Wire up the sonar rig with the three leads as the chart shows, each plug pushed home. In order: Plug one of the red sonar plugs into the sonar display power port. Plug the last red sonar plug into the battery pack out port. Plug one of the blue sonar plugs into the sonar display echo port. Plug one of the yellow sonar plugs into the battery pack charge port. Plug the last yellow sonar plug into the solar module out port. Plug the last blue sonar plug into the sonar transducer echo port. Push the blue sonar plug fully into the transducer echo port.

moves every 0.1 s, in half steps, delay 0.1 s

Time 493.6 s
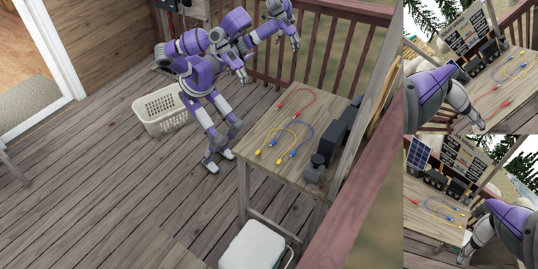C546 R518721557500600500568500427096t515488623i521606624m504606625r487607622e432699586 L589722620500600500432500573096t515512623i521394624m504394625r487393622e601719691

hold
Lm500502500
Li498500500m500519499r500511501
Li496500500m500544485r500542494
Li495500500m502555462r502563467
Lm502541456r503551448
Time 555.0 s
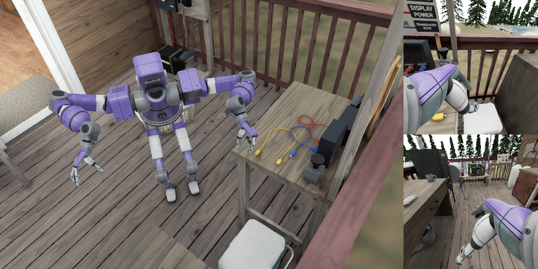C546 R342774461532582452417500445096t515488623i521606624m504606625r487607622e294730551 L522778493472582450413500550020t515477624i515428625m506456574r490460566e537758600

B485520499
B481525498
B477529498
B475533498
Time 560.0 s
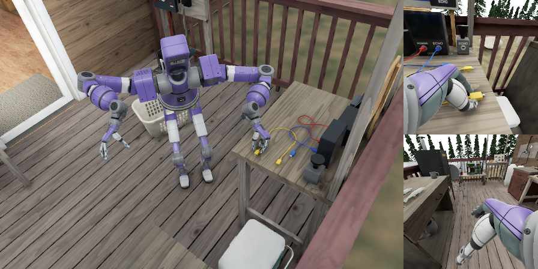C546 R367774496531582452416500446096t515488623i521606624m504606625r487607622e321730586 L542809515471582451414500551007t515470624i515439626m506456574r490460566e564768622

Lt501487496i502514495m500500498r500500499
Lt503474489i505526487m500500497r500500497
Lt504465484i507533482
Lm500500497r500500497
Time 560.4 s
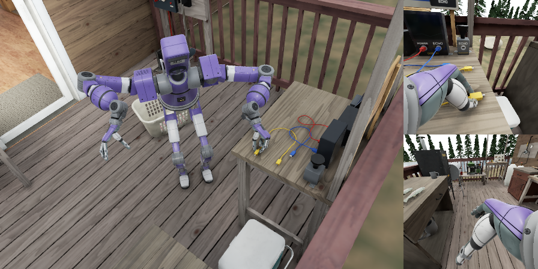C546 R367774496531582452416500446096t515488623i521606624m504606625r487607622e321730586 L542809515471582451414500551004t515468624i516442625m506456572r490460564e564768622

Lt504466484i507533482m500500497r500500497
Li507533482m500500497
Lm500500497r500500497
L500496500
L500484500m500500497r500499497
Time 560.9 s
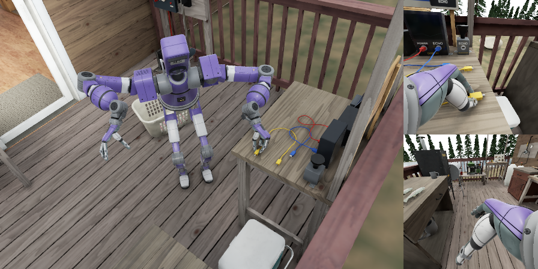C546 R367774496531582452416500446096t515488623i521606624m504606625r487607622e321730586 L542808515471582451414500551004t515468624i516441625m506455568r490460559e564768622

L502470501
L509454504500498500500m500500497r500499498
L518446510500492500500
L539454521500482500500m500500497r500499499
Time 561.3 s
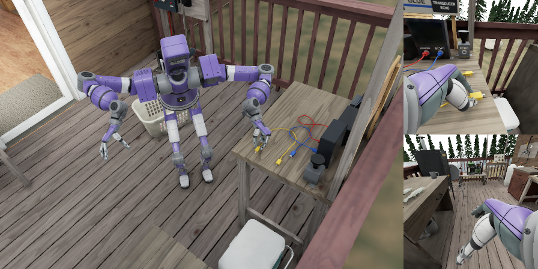C546 R367774496531582452416500446096t515488623i521606624m504606625r487607622e321730586 L544800516472582450413500549004t515468624i516441625m506455565r490459557e564765623

L559468530500472500500
L574482536500466500500
L576490537500464500500
L577492538500464500500
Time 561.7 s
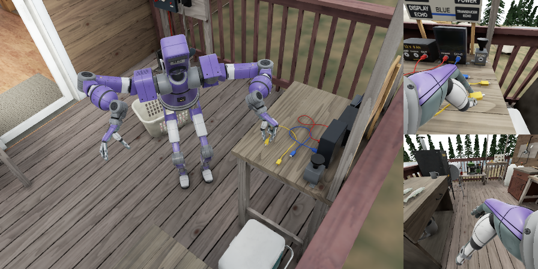C546 R367774496531582452416500446096t515488623i521606624m504606625r487607622e321730586 L559795523484582445404500527004t515468624i516441625m506455563r490458556e564761629

L576494537500464500500
L577496538500462500500
L577496538500462500500
L576498537501464498500
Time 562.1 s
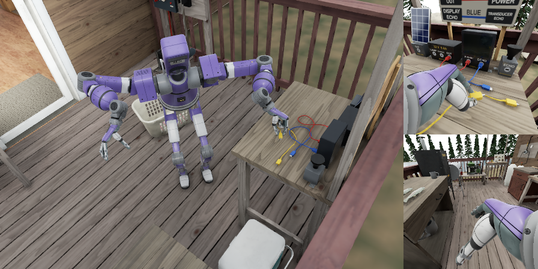C546 R367774496531582452416500446096t515488623i521606624m504606625r487607622e321730586 L576793531499582442400499500004t515468624i516441625m506455563r490458556e563758633

L577500538501464498500
L576500537500466500500
L576500535500464500500
L576504535500464500500
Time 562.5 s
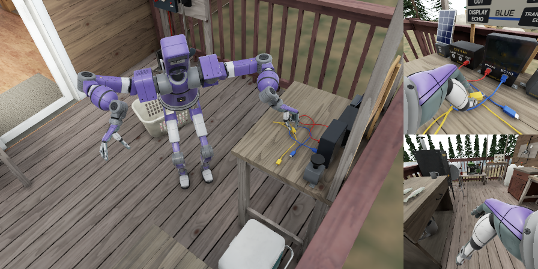C546 R367774496531582451416500446096t515488623i521606624m504606625r487607622e321730586 L594793539515582444404500473004t515468624i516441625m506455563r490458556e563757634

L575506534500464500500
L574506536501464498500
L576508537501462498500
L576508535500464500500
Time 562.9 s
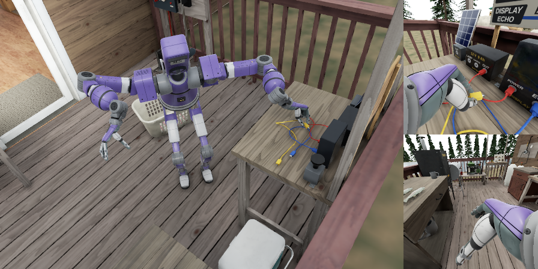C546 R367774496531582452416500446096t515488623i521606624m504606625r487607622e321730586 L611795547530582450414500448004t515468624i516441625m506455563r490458556e564759632

L579510534500464500500
L576510535501464498500e505516469
L575510534501464498500e502512464
L573506527501468498500e500516459
